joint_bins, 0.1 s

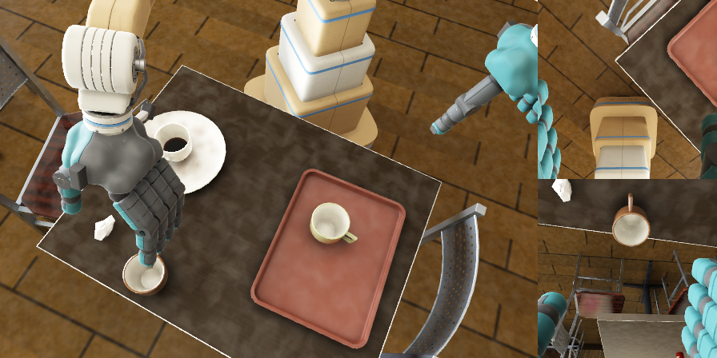R joints 37 62 59 -137 83 112, 602 -733 1049, 34 -28 -90, 65 76 0, 134, tips 0 -81 180, 43 78 184, 14 78 184, -14 78 184, -43 78 184. L joints 70 -9 53 7 -117 119, 626 -36 1048, 0 0 -100, 0 -100 0, 156, tips 0 97 180, 43 -93 183, 14 -93 183, -14 -93 183, -43 -93 183. Torso joints 564. Camera 879 -610 1656, -38 19 -90, 36 93 5

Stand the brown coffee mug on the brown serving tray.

127 128 128 128 127 128 219 128 128 128 128 128 128 128 128 128 128 128 128 128 128 128 127 128 129 127 128 128 255 128 128 128 128 128 128 128 128 128 128 128 128 128 128 128 121
